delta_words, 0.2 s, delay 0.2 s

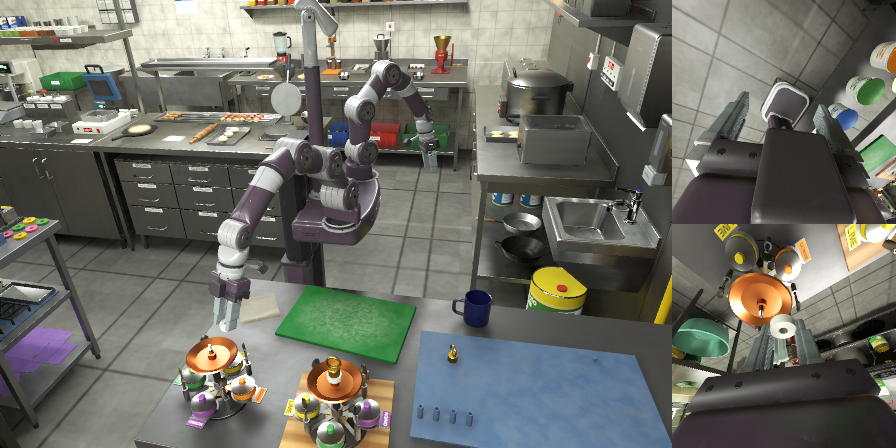R -309 769 890, -21 94 -28, 79 -1 -61, 32. L 363 807 1867, 16 98 -15, 10 -16 -98, 94. Base. Camera 1041, -2 50 87, 100 5 0

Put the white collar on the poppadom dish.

R left 66 down 35 near 9 cw 6 close 10 L left 1 tipaway 0 B500500500
